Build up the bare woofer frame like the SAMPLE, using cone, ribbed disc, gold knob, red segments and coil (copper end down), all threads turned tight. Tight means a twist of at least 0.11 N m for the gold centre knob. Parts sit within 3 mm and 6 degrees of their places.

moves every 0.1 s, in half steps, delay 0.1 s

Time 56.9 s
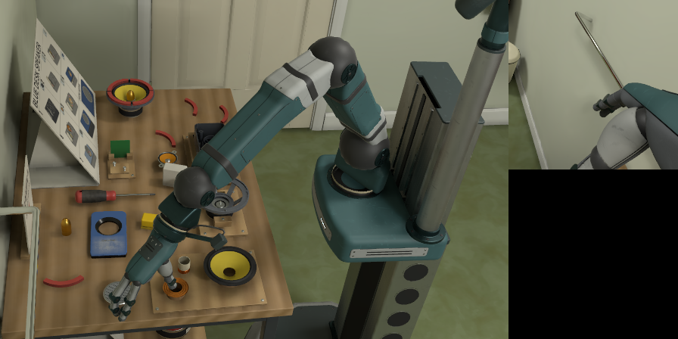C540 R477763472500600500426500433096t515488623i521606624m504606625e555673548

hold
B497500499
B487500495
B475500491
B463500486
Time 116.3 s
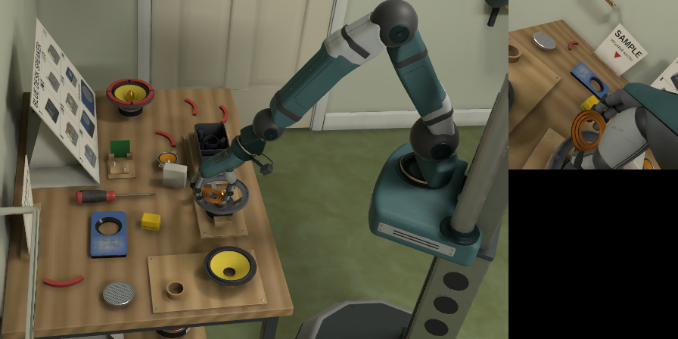C540 R505790574500600501401500488043t515518625i524577625m506575625e590671588

R474500412498484499500
R474500412499484502500
R473498414499486502500
R475500415500486500500
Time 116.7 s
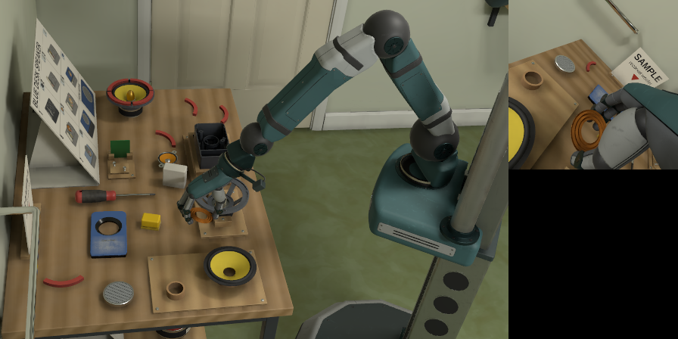C540 R498791554500600500403500474043t515518625i524577625m506575625e585676580

R476500413500486500500
R474500412499486502500
R473500414499488502500
R475504418499488502500
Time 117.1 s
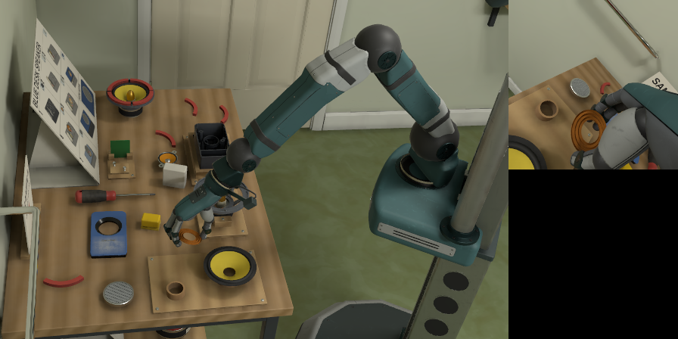C540 R493790538500600500406500466043t515518625i524577625m506575625e581680574

R479524429499490502500
R484548445499494502500
R492564468500496500500
R499566489
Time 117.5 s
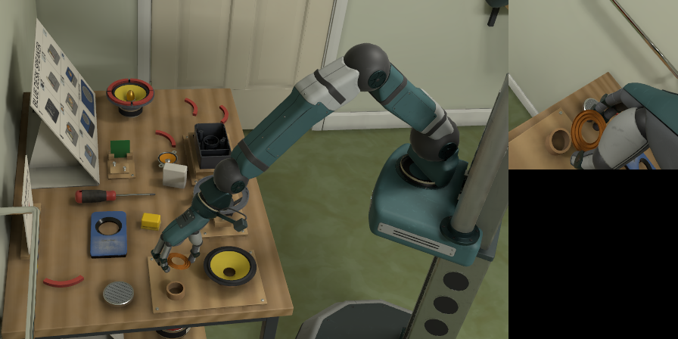C540 R488798523500600500409500459043t515518625i524577625m506575625e574690566

R501554498499500502500
R502542501
R502532501
R500522500t500501500
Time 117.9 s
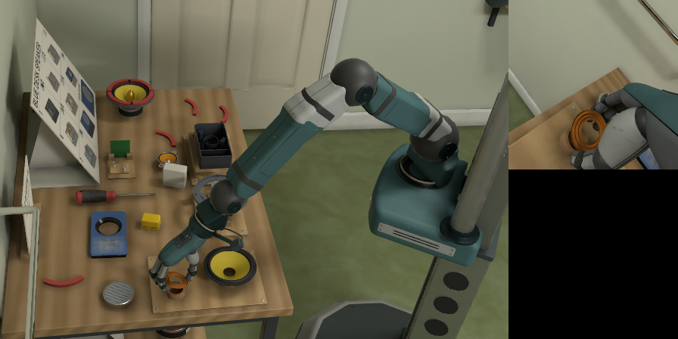C540 R488808522500600500409500458043t515518625i524577625m506575625e571694564

R500512500t500501500i500499500
Rt500499500i500501500m500501500
Rt500497500i500504500m500504500
Rt500494500i500506500m500506500
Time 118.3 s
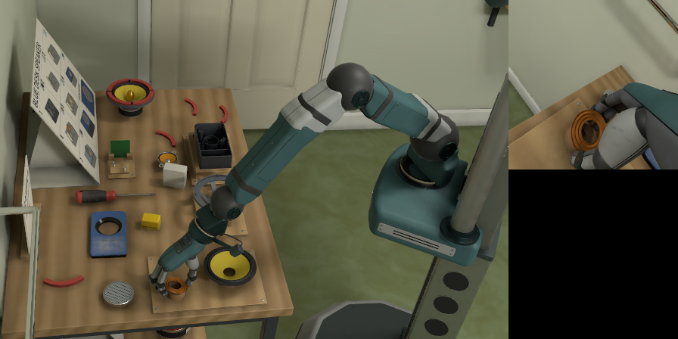C540 R488811522500600500409500458044t515517625i524578625m506575625e569696564

Rt500487500i500512500m500513500
Rt500489500i500509500
hold
hold
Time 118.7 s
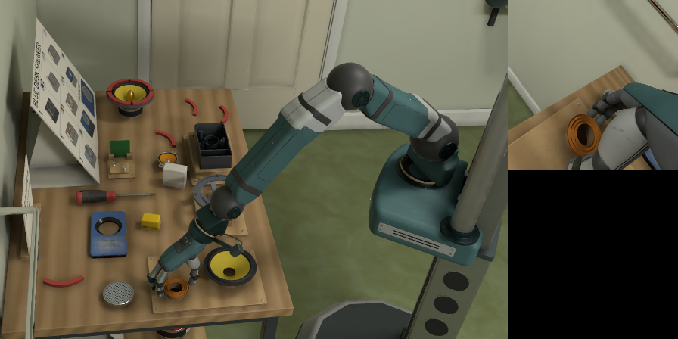C540 R488811522500600500409500458065t515507625i524588626m506586625e569696564

hold
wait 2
R502500497t500503500i499499500m500498500
R502498494t500507500i499497500m500496500
Rt500510500i500490500m500489501
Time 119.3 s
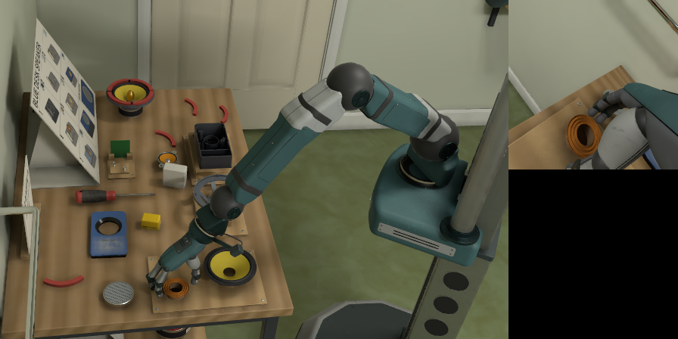C540 R488811522500600500409500458069t515505625i524589625m506588625e570696564

Rt500511500i500488500m500489501
Rt500501500i500499500m500499500
Rt500506499i500499500m500498499
Rt501512499i500497500m500496499
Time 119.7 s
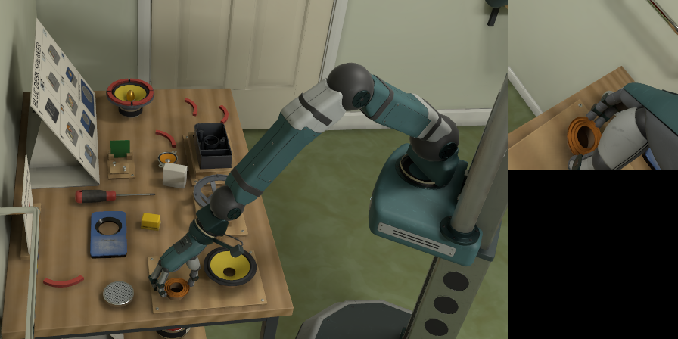C540 R488811521500600500409500458053t515512625i524580626m506580626e570696564

R500496500t501513499i500495500m500494499
R500482500t500513498i499492499m500492498
R502464501m500492498
R502452501i499492499
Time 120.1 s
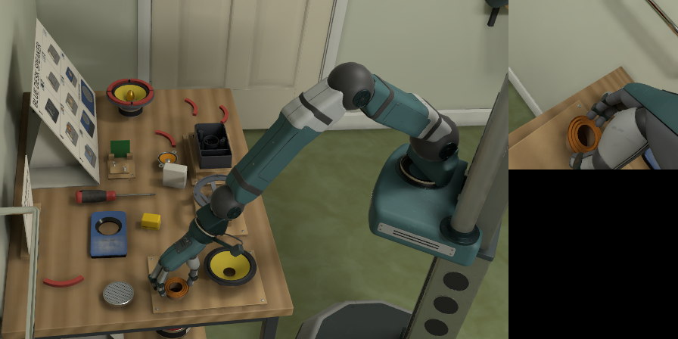C540 R488809521500600500409500458050t516515624i524581626m506580625e570695564

R502446501501500498500t501513498
R501434506m500493499
R505424516500502500500
R517442551500508500500
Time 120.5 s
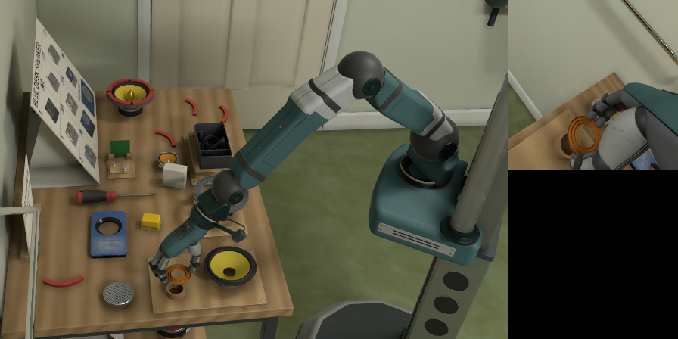C540 R488797522500600500409500458050t515515624i524580625m506579625e575689566

R528470582500512500500
R533490598500514500500
R532498603501516498500
R532500606501518498500
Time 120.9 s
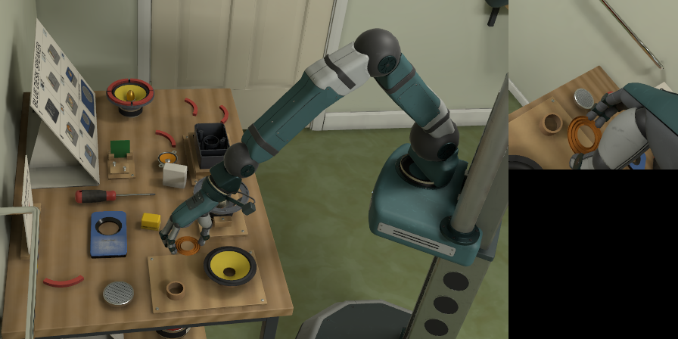C540 R493789537499600500406499465050t515515624i524580625m506579625e582679574

R532500606501518498500
R532500606501518498500
R532500606500520500500
R531500607500520500500
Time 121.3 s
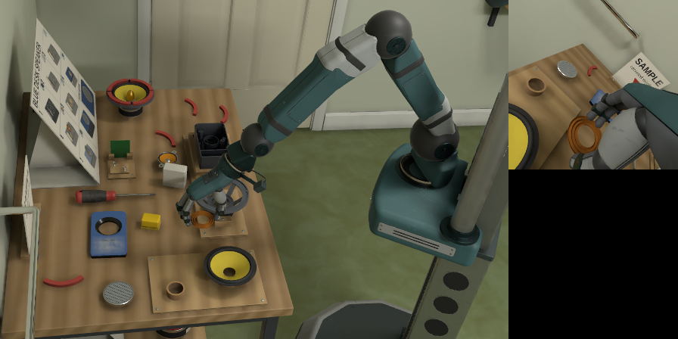C540 R501789561500600500402500480050t515515624i524580625m506579625e589672585

R531502607501520498500
R531502607501522498500
R530504599501520498500
R521514571501514498500
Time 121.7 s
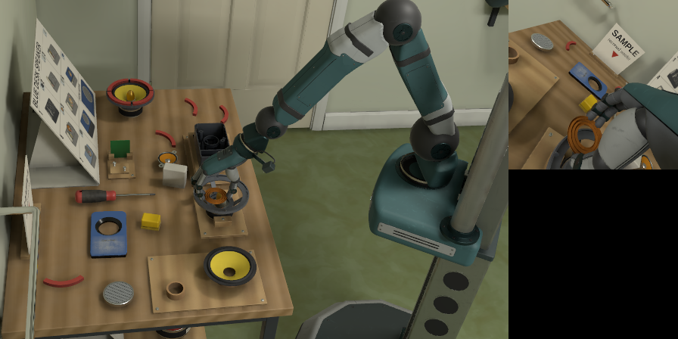C540 R508789583500600499400500496050t515515624i524580625m506579625e594669592

R510526543500508500500
R504522521
hold
R499500504500500500500
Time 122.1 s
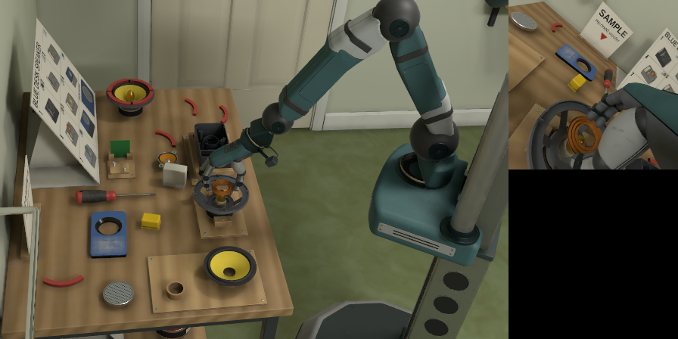C540 R510793590500600500400500501050t515515624i524580625m506579625e592670593

R499500502
R499502502
R499504502504494498500
R498510503507490498500
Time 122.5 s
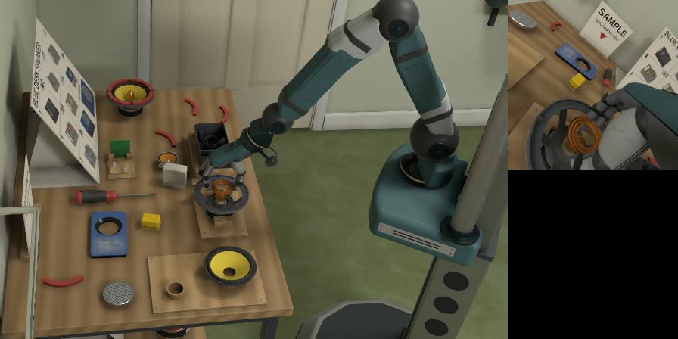C540 R510793590500600500400500501050t515515624i524580625m506579625e592670593

R498524503507492498500
R499536502
R500536500
R500530500
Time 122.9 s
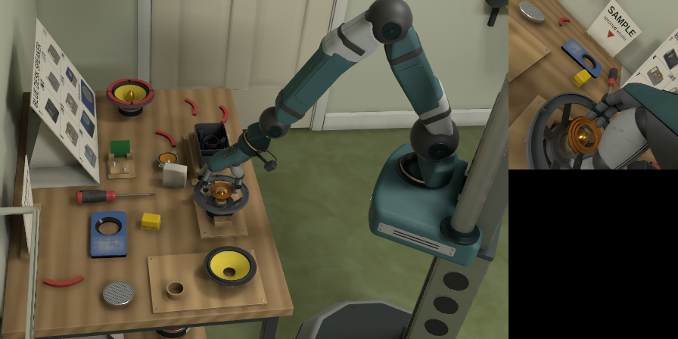C540 R510798591502600504400502496050t515515624i524580625m506579625e588672594

R500518500
hold
hold
R498502499500500500500t501511499i499495500m500496499
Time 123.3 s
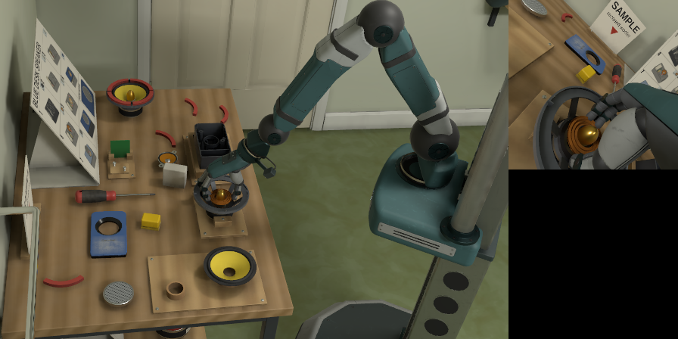C540 R510802591501600504400501496050t515514624i524580625m506579625e585674594

Rt500504500i500498500m500499500
Rt500499500i500501500m500501500
Rt500497500i500503500m500503500
hold
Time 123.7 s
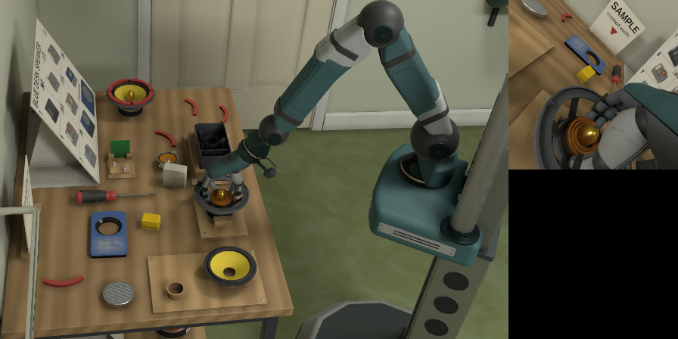C540 R510802591501600504400501496052t515512624i524581625m506579625e585674594

hold
R499496502t500498500m500505500
R499474502
R498450499m500506500
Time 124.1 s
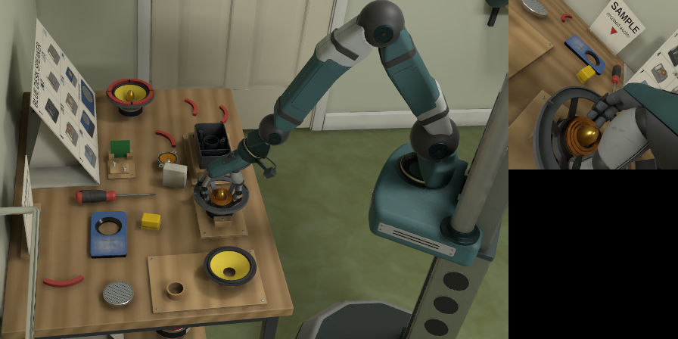C540 R510801591501600504400501496056t515511624i524583625m506580625e585674594

R500438500
R500444500m500501500
R500466500m500499500
hold
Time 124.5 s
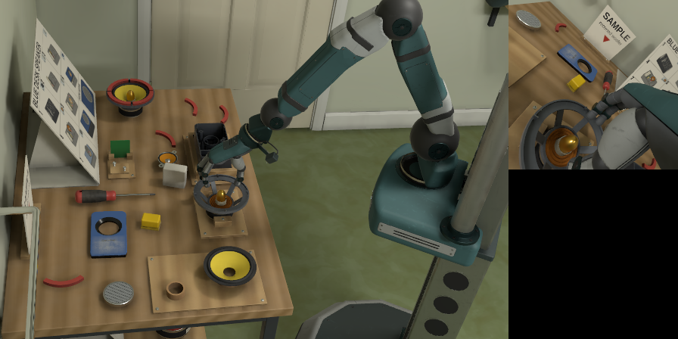C540 R510790591501600504400501496059t515510624i524583625m506584625e594669594

hold
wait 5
Rt500499500i500503499
Rt500488500i500515497m500508499
Rt500471495i499530492m499521496
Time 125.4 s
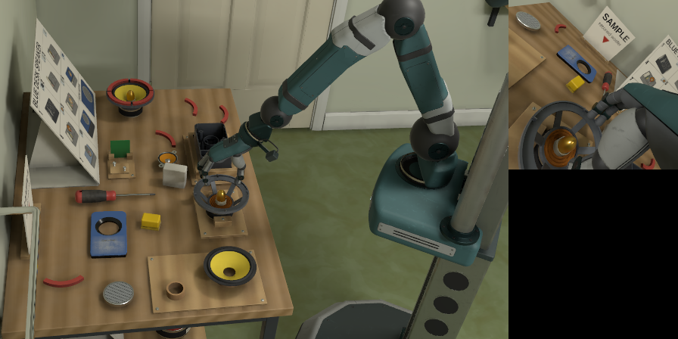C540 R510789591501600504400501496060t515509624i524585625m506584625e595669593

Rt500460486i498539485m498538488
Rt500467485i497529488m498537486
Rt499480486i498519489m499524489
Rt500492493i499508494m499513492
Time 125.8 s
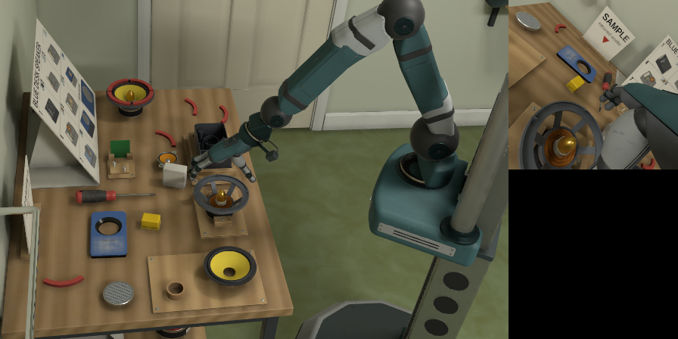C540 R510789591501600504400501496096t515469612i521624612m504622613e595669593

Rt500496495m500505496
hold
R504502485500494500500t500505504i500495504m500495504
R509506456503486500500t500505504i500495504m500495504
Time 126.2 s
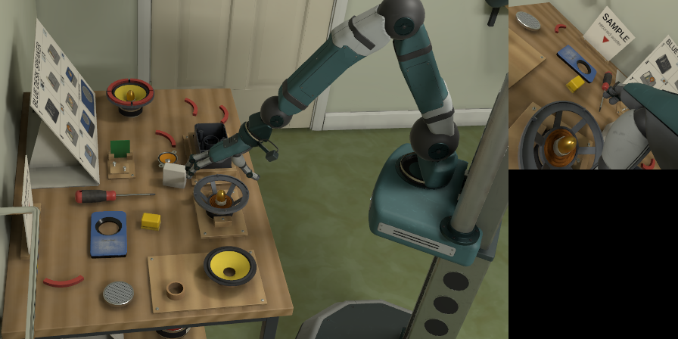C540 R510789591501600504400501496096t515464606i521629607m504630608e595669593

R510512425503478500500t500504504i500496504m500496504
R512516399503472500500t500503503i500496504m500496504
R515516385503468500500i500496504m500496504
R519516381504466501500t500503502i500496503m500496503
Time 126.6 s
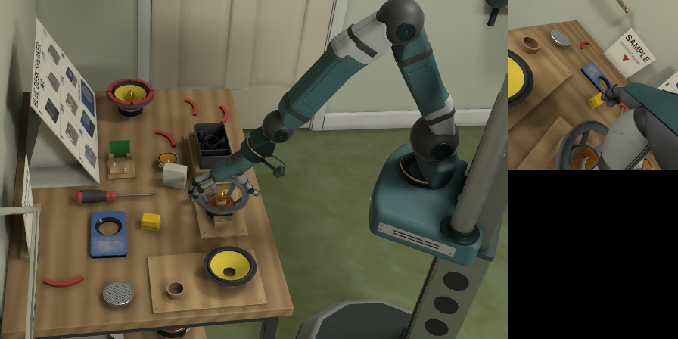C540 R512792574501600507402502478096t515469612i521624613m504624614e594669589

R517518379504466501500t500503502
R517518377503468500500t500501501i500498501
R515514388502472501500t500501501i500496502m500498501
R515512411502476501500i501500500m500500501
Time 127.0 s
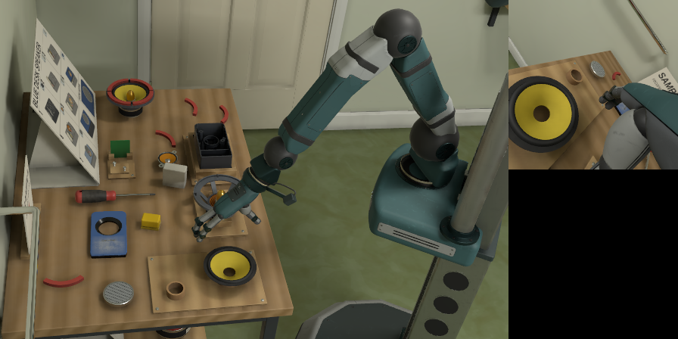C540 R515796550499599510411503455096t515472614i521620615m504621616e591672580

R509508442502484501500t500502501i500499501m500499501
R505504471t500501500i500502499m500501500
hold
R502498497
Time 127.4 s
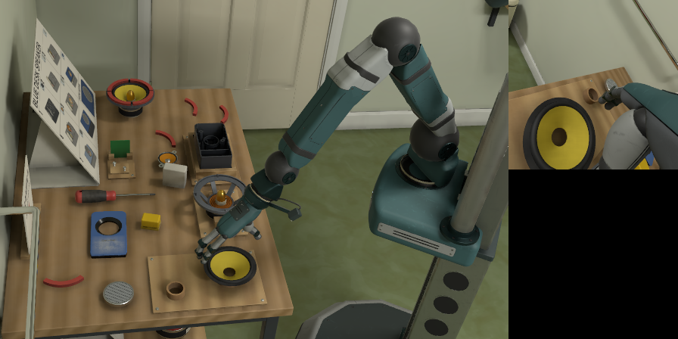C540 R517797540497599511415503447096t515474615i521620616m504621617e590674574

hold
hold
R503514490500498500500
R507530480
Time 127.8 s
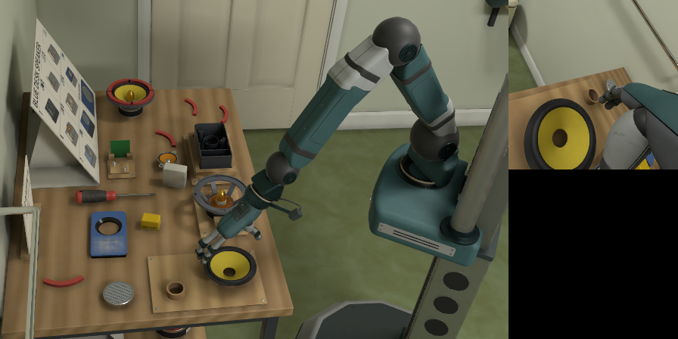C540 R517797540497599511415503447096t515474614i521620615m504621617e590674574

R505542484499498502500
R503546492
R504544498500500500500
R501538498
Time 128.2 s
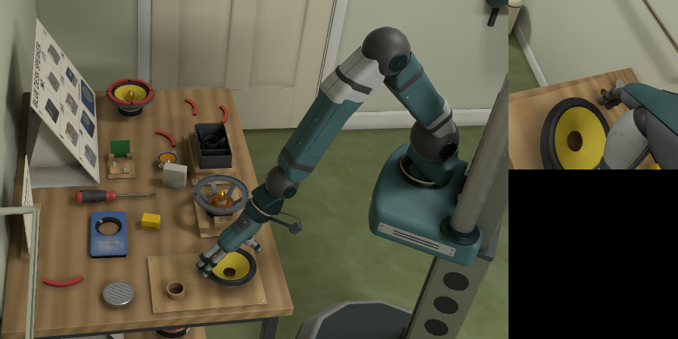C540 R518806537496599510416502446096t515474614i521620615m504621617e585678571

R500522500
hold
R502500501
hold
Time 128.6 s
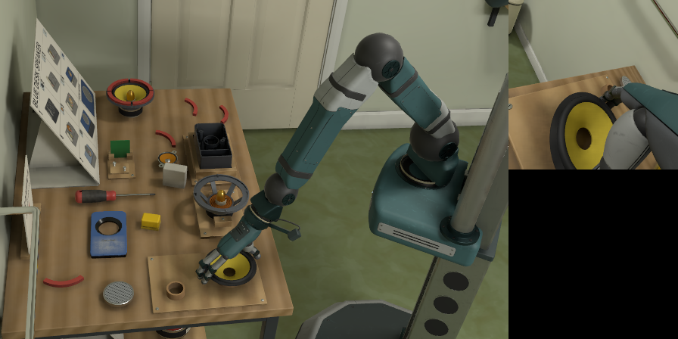C540 R518810537497599510416503446096t515474614i521620615m504621617e582681569

Rt500502502i500495504m500494504
Rt500505503
Ri500494504m500494504
Ri500494503m500495503
Rt500501501i500496502m500499500
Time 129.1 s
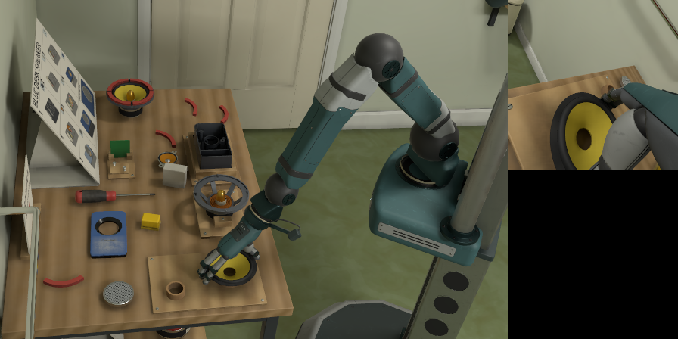C540 R518810537496599510416502446096t515477616i521617618m504616620e582681569

Rt499500500i500496502
Ri500497501
Rt500502501i500495502m500498501
Rt501503501i500496502
